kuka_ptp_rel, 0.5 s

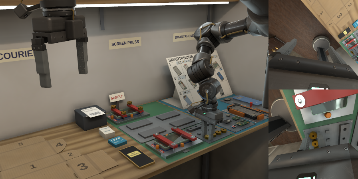R joints 76 34 -124 125 -60 -32 -65, 324 -247 868, -1 0 -100, 87 -50 0, 25. L joints 137 38 -133 99 -75 33 141, 516 366 1258, 0 0 -100, 0 -100 0, 110. Torso joints 864. Base. Camera 133 802 1391, 43 -85 -29, -90 -44 -3

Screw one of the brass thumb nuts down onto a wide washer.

R: PTP_REL {A1 1.84, A2 -0.25, A3 0.36, A4 2.10, A5 -1.69, A6 1.02, A7 2.15}
R: GRIP(19.2)
L: PTP_REL {A1 0.02, A2 0.06, A3 -0.02, A4 0.02, A5 0.00, A6 -0.02, A7 -0.04}
